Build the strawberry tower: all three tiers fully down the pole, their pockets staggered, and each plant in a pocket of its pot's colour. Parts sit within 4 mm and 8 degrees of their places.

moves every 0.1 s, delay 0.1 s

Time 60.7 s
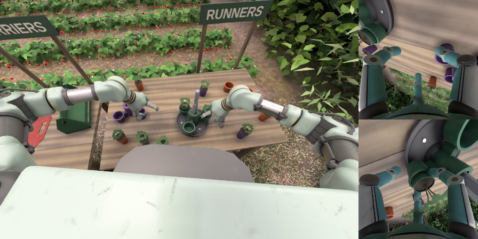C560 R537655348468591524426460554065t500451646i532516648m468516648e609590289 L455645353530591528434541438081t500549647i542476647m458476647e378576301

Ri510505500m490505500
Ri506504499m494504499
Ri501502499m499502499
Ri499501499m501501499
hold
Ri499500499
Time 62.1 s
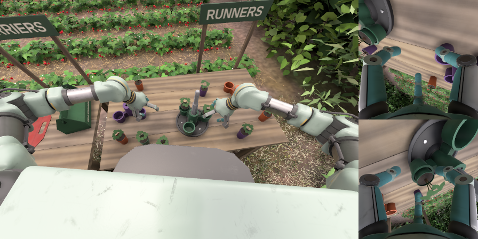C560 R541648345468591525426460554081t500451646i542524647m458524647e613587287 L455645353530591528434541438081t500549647i542476647m458476647e378576301

R528463492499508500500
R533470505499513500500
R539475519500517500500
R542483531500520500500
R541490536500520500500
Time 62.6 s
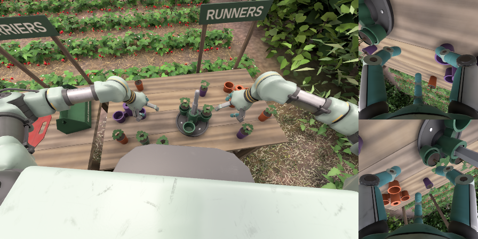C560 R556633347473592529437460566082t500451646i542524647m458524647e623576281 L455645353530591528434541438081t500549647i542476647m458476647e378576302

R534494533500517500500
R526495525500513500500
R514496514
R506497505500503500500
hold
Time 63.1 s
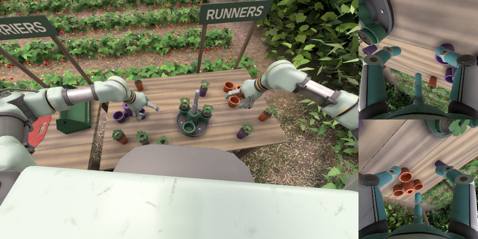C560 R569631359479592534452460578082t500451646i542524647m458524647e623573282 L455645353530591528434541438081t500549647i542476647m458476647e378576301

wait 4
R499499499
hold
hold
R499499498
hold
hold
hold
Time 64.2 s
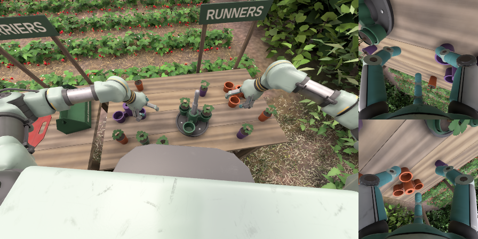C560 R569631359479592534452460578082t500451646i542524647m458524647e623573282 L455645353530591528434541438081t500549647i542476647m458476647e378576301

B499496499
B496484497
B491469495
B488458494
R509500496 B487456493
